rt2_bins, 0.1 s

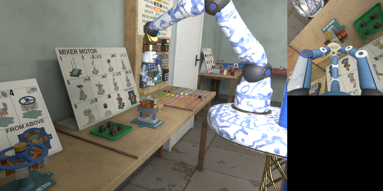R 533 73 228, 1 0 -100, 93 36 1, 25, tips 0 -23 146, 19 13 146, -14 9 144. Base. Camera 53 994 412, 47 -85 -25, -87 -49 3

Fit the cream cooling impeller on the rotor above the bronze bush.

0 129 128 126 129 132 128 237 128 128 128 128 128 128 128 128 128 128 128 128
